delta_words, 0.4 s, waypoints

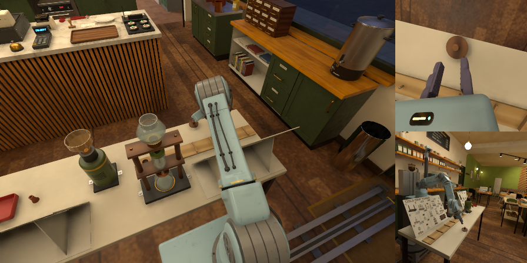R 8 745 794, -38 86 35, 68 1 73, 33. Base. Camera 820, 0 74 67, 100 0 0

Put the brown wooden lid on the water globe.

R left 25 down 52 away 17 tipaway 0 B500500500
